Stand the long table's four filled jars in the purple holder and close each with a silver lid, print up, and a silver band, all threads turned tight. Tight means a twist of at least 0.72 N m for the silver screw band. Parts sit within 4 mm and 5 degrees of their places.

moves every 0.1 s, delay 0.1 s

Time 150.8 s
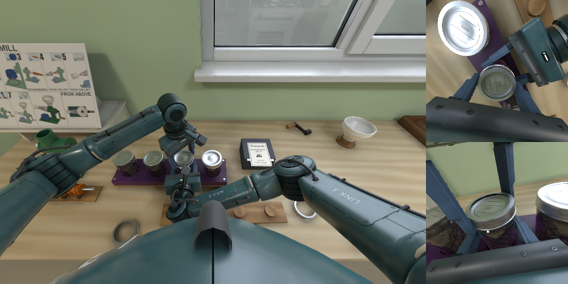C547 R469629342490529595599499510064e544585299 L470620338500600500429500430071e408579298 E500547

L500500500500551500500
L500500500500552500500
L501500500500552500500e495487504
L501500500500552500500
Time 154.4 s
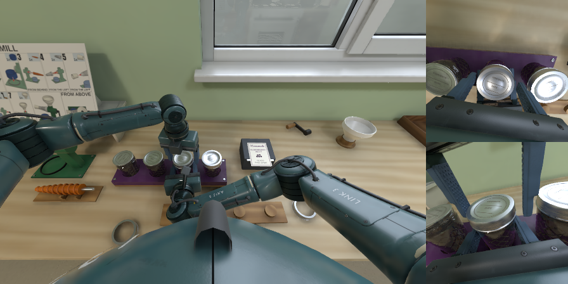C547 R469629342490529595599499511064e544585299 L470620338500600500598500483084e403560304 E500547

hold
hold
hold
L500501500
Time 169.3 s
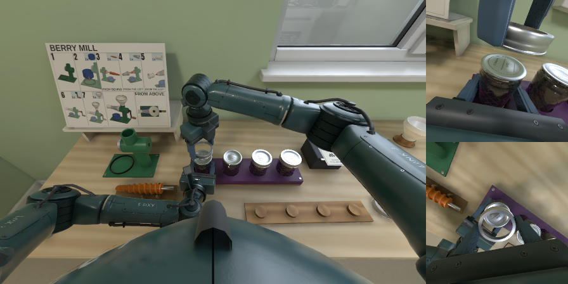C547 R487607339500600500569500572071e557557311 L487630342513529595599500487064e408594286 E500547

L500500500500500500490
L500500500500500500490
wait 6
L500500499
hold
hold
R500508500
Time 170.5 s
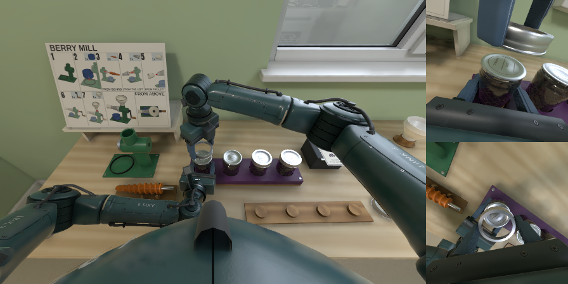C547 R487607339500600500569500572071e557557311 L487630342513529595599500487064e408594286 E500547

R499517501
R499520501
R499517501
R500514500
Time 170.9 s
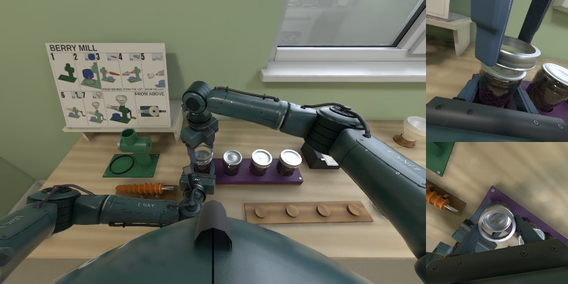C547 R487613339500600500569500572071e556560311 L487630342513529595599500487064e408594286 E500547

R500512500
R500509500
R500506500
R500503499
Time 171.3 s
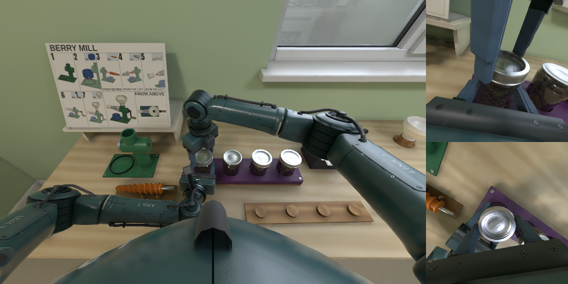C547 R487618339500600500569500572072e556563310 L487630342513529595599500487064e408594286 E500547

hold
hold
hold
hold
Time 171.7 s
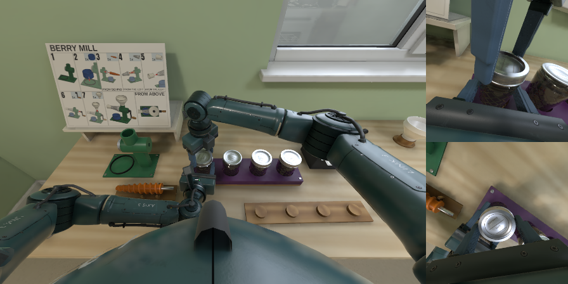C547 R487618339500600500569499572071e556563310 L487630342513529595599500487064e408594286 E500547

hold
R500503500500522500500
R500503500500544501500
R500503500499554501500
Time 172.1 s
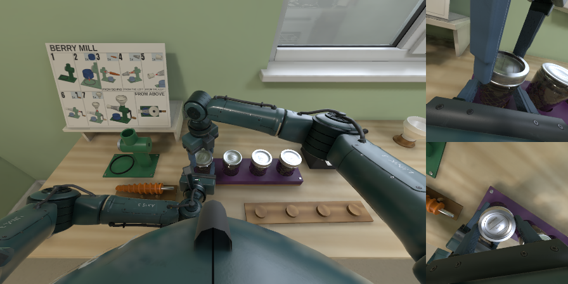C547 R487618339501600500577499564071e556563310 L487630342513529595599500487064e408594286 E500547

R500503500499555500500
R500503500500555500500
R500503500500555501500
R500503500499555501500
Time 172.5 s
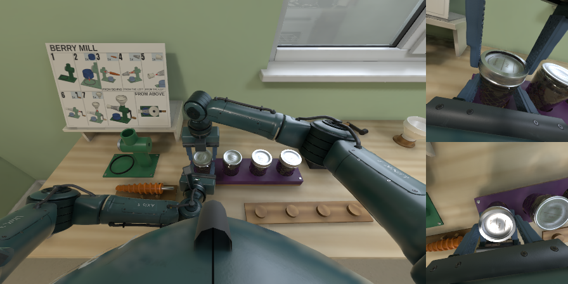C547 R487618339500600500600500490071e555567309 L487630342513529595599500486064e408594286 E500547

R500503500499555500500
R500503500500555500500
R500503500500555501500
R500503500499555501500
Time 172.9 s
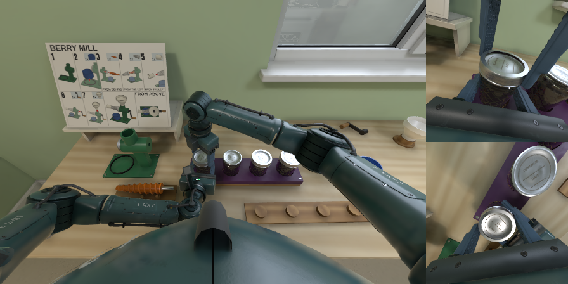C547 R487619339501600500563500422071e554571307 L487630342513529595599500486064e408594286 E500547

R500503500499555501500e498510495
R500503500500555501500
R500503500500555501500
R500503500500555501500
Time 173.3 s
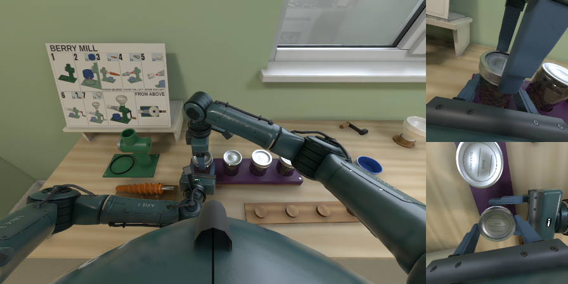C547 R487619339500600500488500401071e553576305 L487630342513529595599500486064e408594286 E500547

R500503500499555501500
R500503500500555501500
R500503500500556501500
R500503501500555501500e499505497
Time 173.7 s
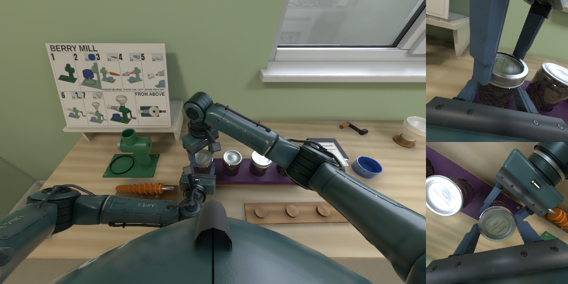C547 R487619339500600500421500439071e550581302 L487630342513529595599500486064e408594286 E500547

R500503501500555501500e502501500
R500503501500555501500e502500500
R500503500500555501500e501503498
R501503500500555501500e501503498
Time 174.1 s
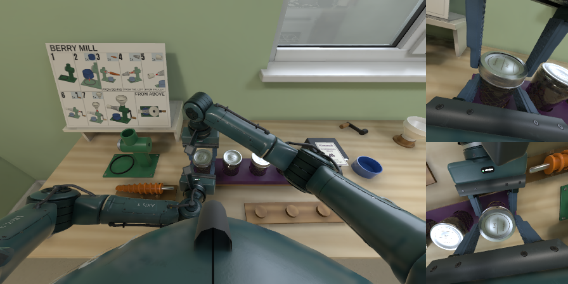C547 R487619339501600500401501515071e549582302 L487630342513529595599500486064e408594286 E500547

R501503500500555501500e500504498
R500503501500555501500e501502499
R500503501500555501500
R500503501500555501500
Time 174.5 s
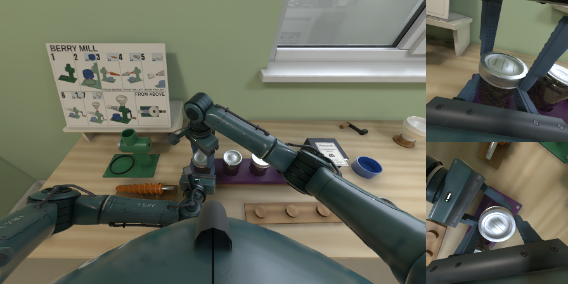C547 R487620339500600500441500581071e549583301 L487630342513529595599500486064e408594286 E500547

R501503501500552501500
R501503501500533501500e497507495
R501503500500513500500
hold
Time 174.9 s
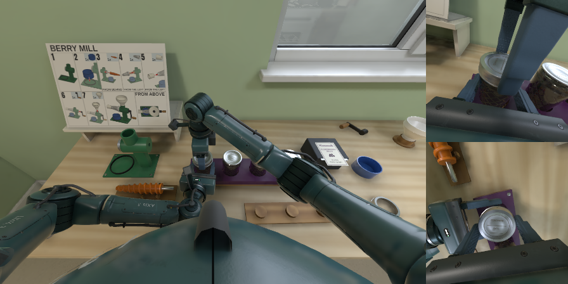C547 R487620339500600500504500600071e546586299 L487630342513529595599500486064e408594286 E500547

hold
R501503501500501501510
hold
hold
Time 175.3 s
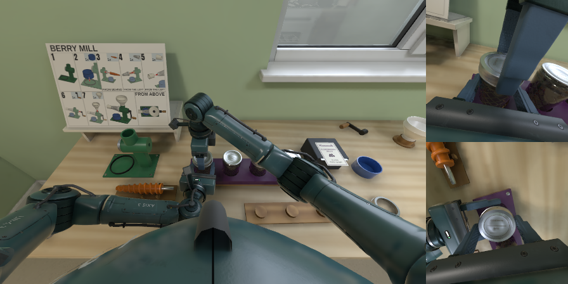C547 R487620339500600500506500600074e547586299 L487630342513529595599500486064e408594286 E500547

hold
R500499500500497500500
R500499500500481500500
R500500500501464500500
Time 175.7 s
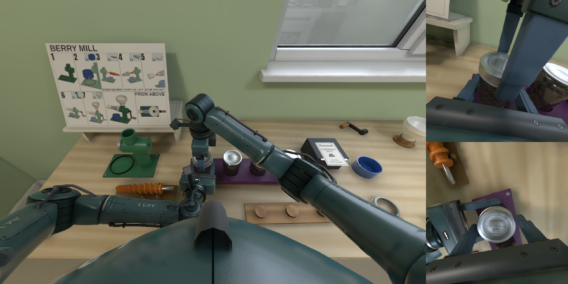C547 R487620339500600500505500600081e547586298 L487630342513529595599500487064e408594286 E500547

R500500500501456500500
R499500500500455500500
R499500500500455500500
R500500500500455500500e508488508
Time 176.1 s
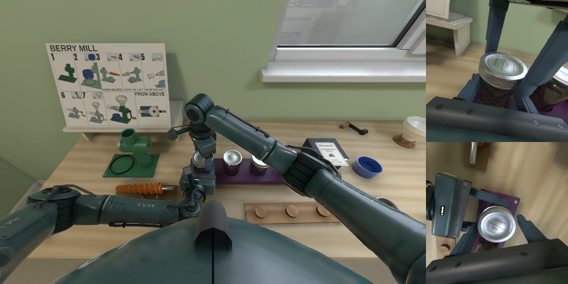C547 R487620339500600500449500586081e549583301 L487630342513529595599500487064e408594286 E500547

R500500499500455500500
R500499500500458500500
R500500500500473500500
R501500500500490500500
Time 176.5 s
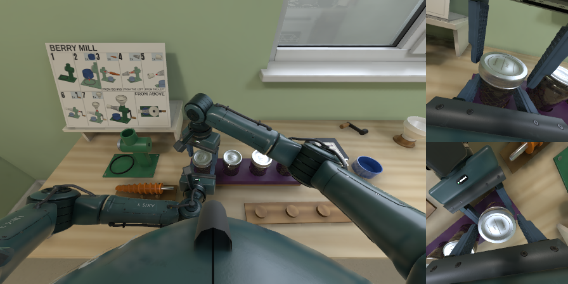C547 R487620339500600500407500537081e552578304 L487630342513529595599500487064e408594286 E500547

hold
R500500500500500500460
R499500500500500500460
R499500500500500500460
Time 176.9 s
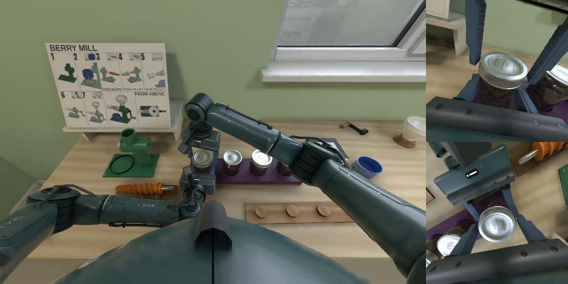C547 R487620339500600500404500529080e552578304 L487630342513529595599500487064e408594286 E500547

R500500500500501500460
R500500500500503500490
R500500500500516500490
R500500500500530500490
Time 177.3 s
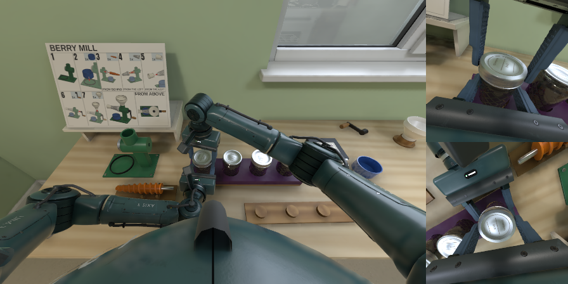C547 R487620339500600500405500530072e552578304 L487630342513529595599500486064e408594286 E500547

R500500500500537500500
R500500500500538500500
R500500500500539500500e496506496
R500500500500537500500
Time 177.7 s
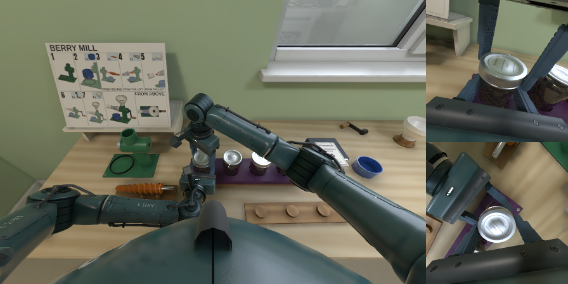C547 R487620339500600500430500572072e550582302 L487630341513529595599500486064e408594286 E500547

R500500500500524500500
hold
R501500501500505500500
hold
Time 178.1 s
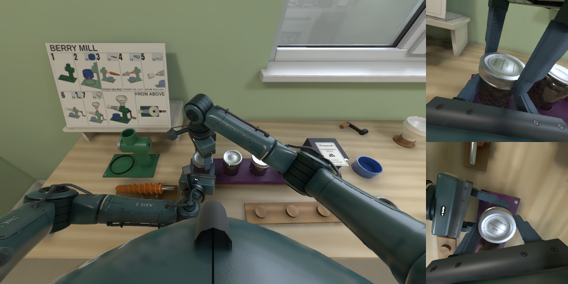C547 R487620339500600500457500590072e549583301 L487630342516529594599500484064e407593286 E500547

hold
hold
hold
hold
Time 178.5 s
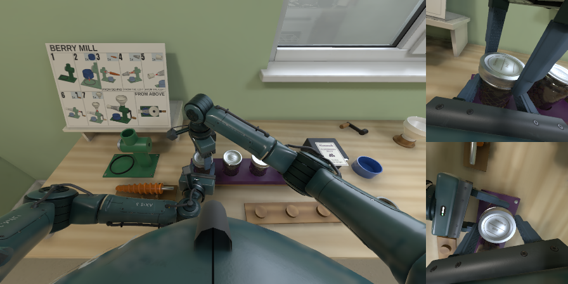C547 R487620339500600500457500590072e549583301 L487630342516529594599500484064e407593286 E500547

R501500501500504500512
hold
hold
R499500499
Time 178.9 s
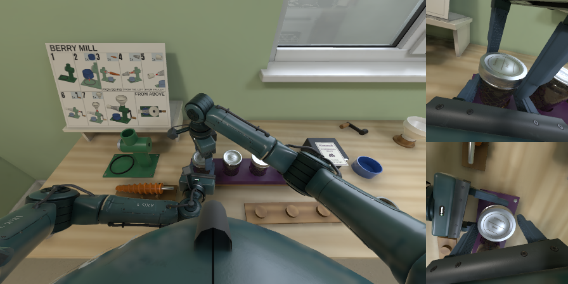C547 R487620339500600500459500591084e549583301 L487630342513529595599500487064e407594286 E500547

hold
hold
hold
hold
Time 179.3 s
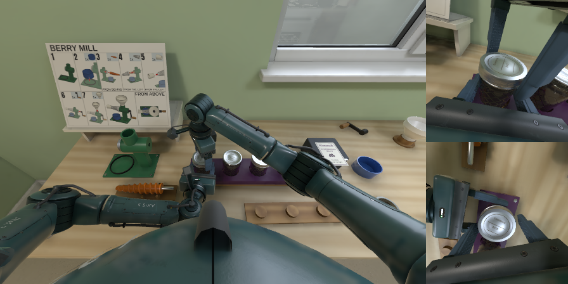C547 R487620339500600500460500592084e549583301 L487630342513529595599500487064e408594286 E500547

hold
hold
hold
hold
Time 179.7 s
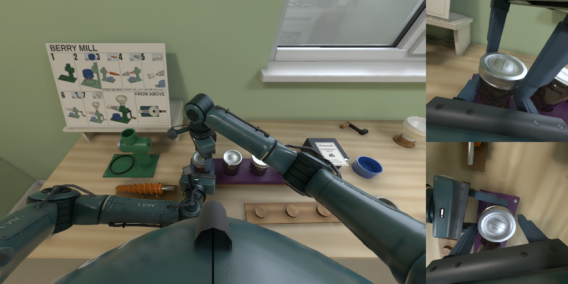C547 R487620339500600500460500592084e549583301 L487630342513529595599500487064e408594286 E500547

hold
hold
hold
hold
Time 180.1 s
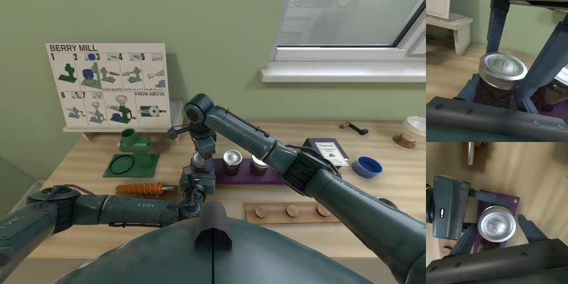C547 R487620339500600500460500592084e549583301 L487630342513529595599500487064e408594286 E500547

hold
L502499499
L503499498
hold
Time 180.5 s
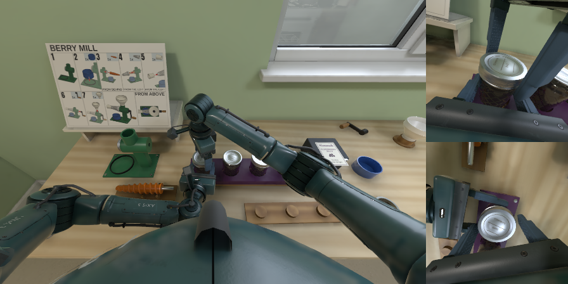C547 R487620339500600500460500592084e549583301 L487630341513529595599500487064e408594286 E500547

L501499500500500500518
hold
L500500500
hold
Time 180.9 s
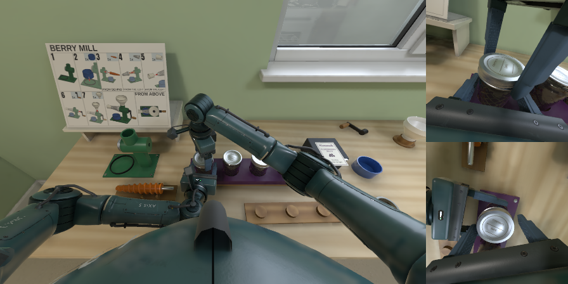C547 R487620339500600500460500592084e549583301 L488630341513529595599500487076e408594286 E500547

R500499500 L499500499
R500491500e503492505 L498499494
R501481500500499500500e507483510 L498497488
R509473498500494500500e516477513 L498495482
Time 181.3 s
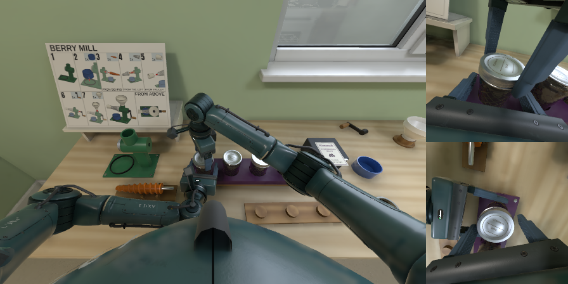C547 R487619339500600500460500592084e550582301 L488629340513529595599500487082e408594285 E500547

R518471495500489500508e526475513 L498492479
R530478493500485500500e540474510 L498484478
R539488491500482500500e549473505 L498473480500501500500
R544496490499481500500e553474499 L500462487500502500500
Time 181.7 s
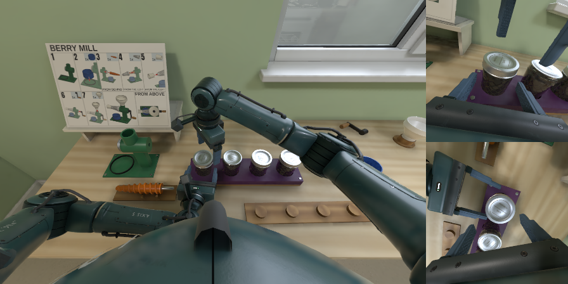C547 R494608337500600501448499585092e561572306 L487625332513529595599500487082e406595283 E500547

R545501490499481500500e548483493 L506456494500503500500
R544504490499481500500e544493487 L521465496500503500500
R544504490500481500500 L536480495500503500500
R544504490500481500500 L544500493500503500500
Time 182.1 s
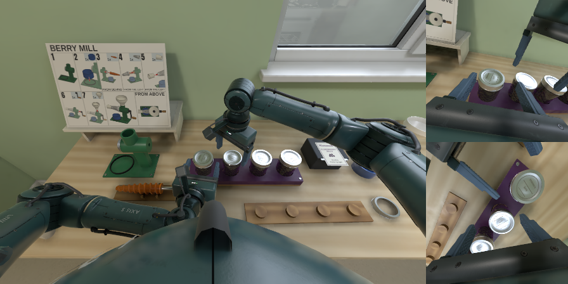C547 R513608333500600500426500567092e582564303 L490609327517530594598499482082e407592287 E500547

R544504490500481500500 L543516493501504500500
R544505490500480499500 L533531495501504500500
R544504490500480499500 L520538498500503500500
R543504491500481499500 L510534504499502500500
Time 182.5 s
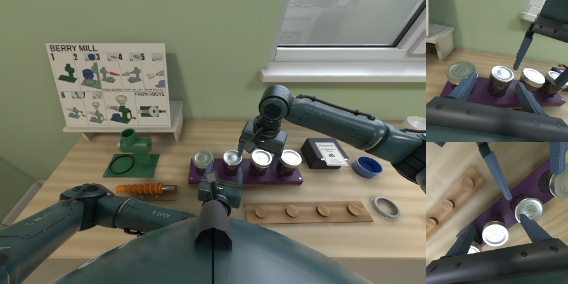C547 R532610328500600501410499543092e599563293 L507614325522529593597500478082e421598288 E500547

R544504491499481500500 L504525508499502500500
R544504490499481500500 L501513507
R544504490500481499500
R544504490500481499500
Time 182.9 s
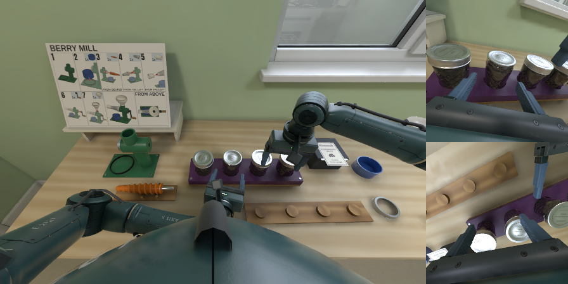C547 R551611324499600500401499516092e613560280 L510625327524529593597500475082e423599286 E500547

R544504490500481500500
R544504491500480500500
R544504491500480500500
R544504491500481499500
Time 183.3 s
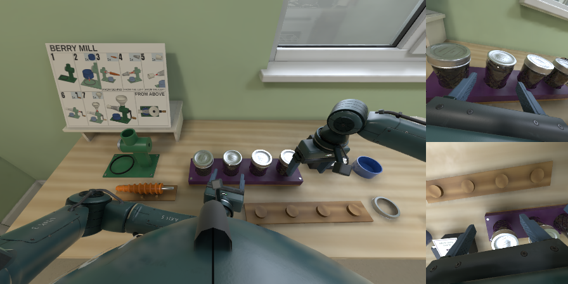C547 R570613319499600500401499487092e622555265 L510625327524530592597500475082e423599286 E500547

R544504490500481499500
R544504490500480500500
R544504490500480500500
R544504490500480499500
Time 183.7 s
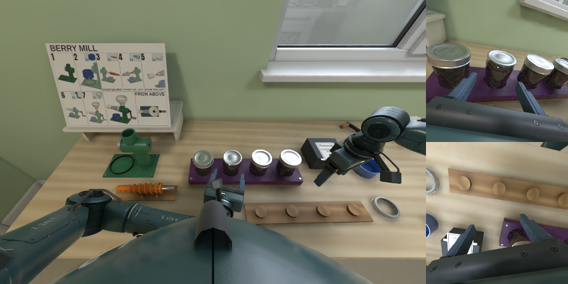C547 R589615315499600500409499459092e628549251 L510625327524530592597500475082e423599286 E500547

R543504490500481499500
R544504490500481500500
R544504491500480500500
R544504491500480499500
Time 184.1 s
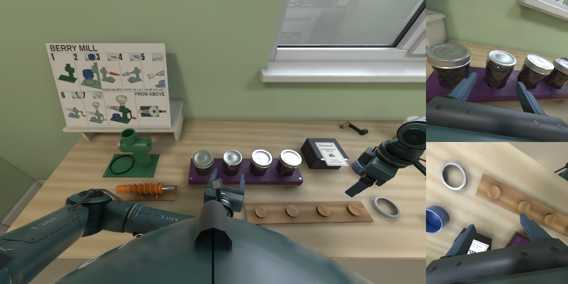C547 R608617310500600500424500435092e630543241 L510625327524530592597500475082e423599286 E500547

R543505490500480499500
R543507490500481500500
R543510491500481500500
R540516492500480500500
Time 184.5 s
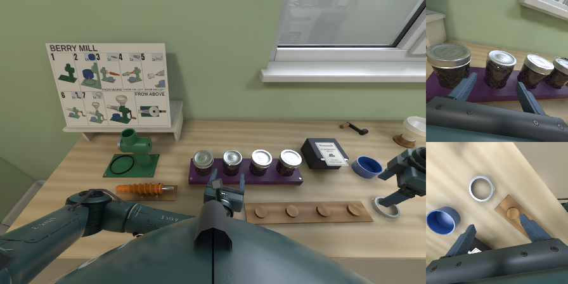C547 R627619306500600500446500416092e630539235 L510625327524530592597500475082e423599286 E500547

R536522492500481499500
R524525495500486499500
R513524497500491500500
R505515499
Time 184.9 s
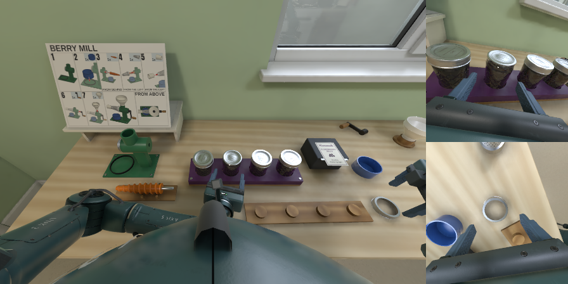C547 R641628303500600499469499405092e630540236 L510625327524530592597500475082e423599286 E500547

hold
hold
hold
R500510501 L504504511
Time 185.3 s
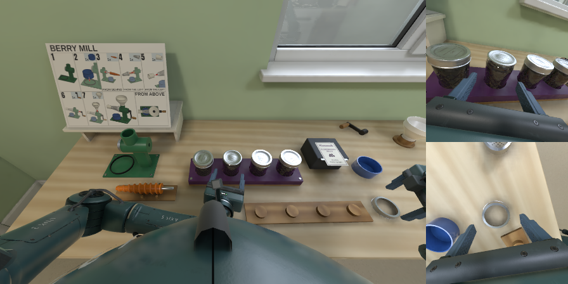C547 R642631302500600500472500404092e630541237 L510625327524530592597500475082e423599286 E500547

R500520501 L506507523e507494508
R501525501 L507508528
R501522500 L507508526
R500518499 L505507520
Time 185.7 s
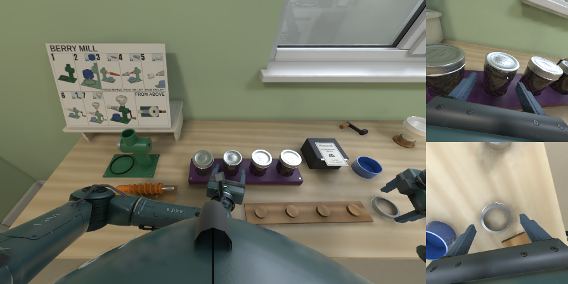C547 R643638303500600500472499404092e629544240 L512628335524530593597500475082e425598288 E500547

R500513500 L504504514
R500507500 L502503508
hold
hold
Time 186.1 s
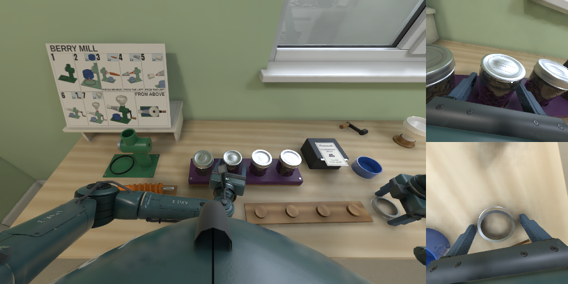C547 R643644302500600499472499404092e629547242 L514630341524530593597500475082e428597290 E500547

R500500500500500500460 L500500499500500500460
R501500500500500500460 L500500499500500500460
R500500500500500500460 L500500500500500500460
R500500500500500500460 L499500500500500500460
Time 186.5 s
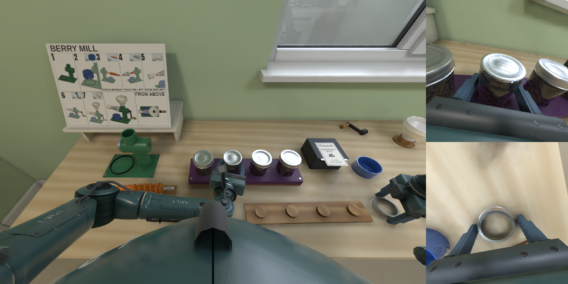C547 R643644302500600500472499404078e629547242 L514630341524530593597500475067e428597290 E500547

R500500500500500500490 L500500500500500500490
R500500500500500500490 L500500500500500501490
R500500500500500500490 L500500500500500501490
hold
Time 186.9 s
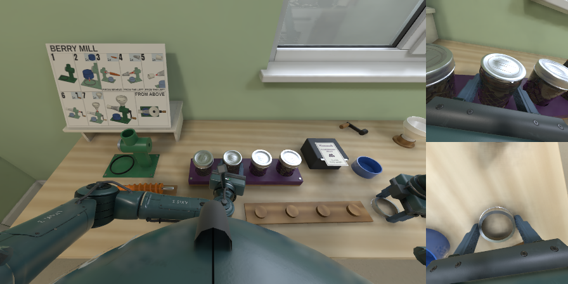C547 R643644302500600500472499404072e629547242 L514630341524530592597500475064e428597290 E500547

hold
hold
hold
hold
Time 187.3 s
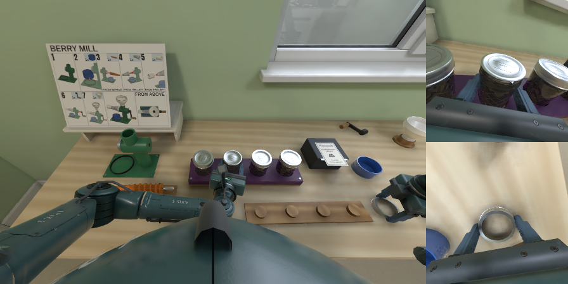C547 R643644302500600499472499404071e629547242 L514630341524530592597500475064e428597290 E500547

hold
R500494500
R499487501
R495477502500497500500
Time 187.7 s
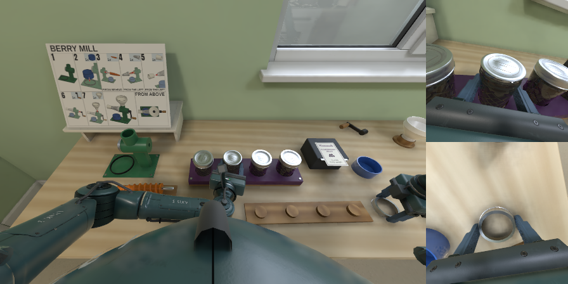C547 R643643302500600499472499404071e629547241 L514630341524530592597500475064e428597290 E500547

R488468503500494500500
R479460505500491500500
R471458507500490500500
R462463510500489500500
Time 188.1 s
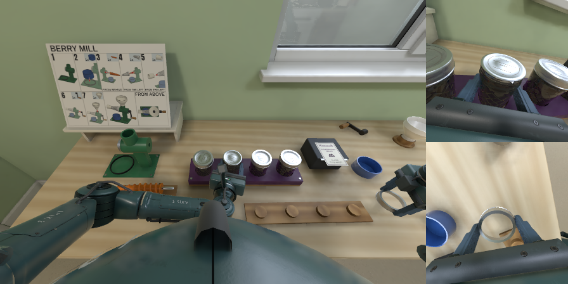C547 R638630304500600500480500402071e630542237 L514630341524530592597500475064e428597290 E500547

R455470512500488500500
R450478513500488500500
R447484513500488500500
R446489514500488501500
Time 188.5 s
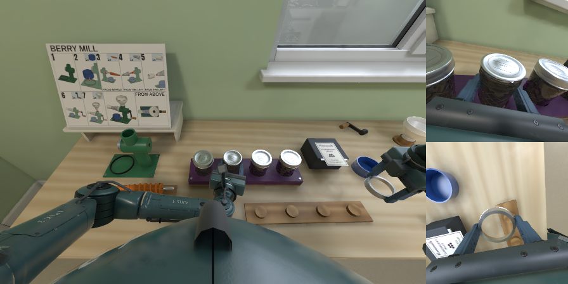C547 R619617309500600500497500400071e630541237 L514630341524530593597500475064e428597290 E500547

R446493514499489501500
R446496514500489500500e495516532
R446496515500488500500e492514536
R445495515500488500500
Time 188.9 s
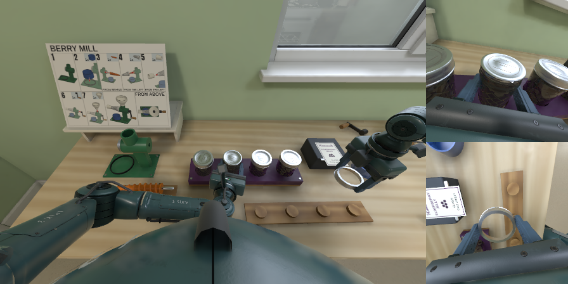C547 R596613315500600500514500401071e628547248 L514630341524530592597500475064e428597290 E500547

R445497514500489501500
R445497514500489501500
R445496514500488501500
R445496514500488500500
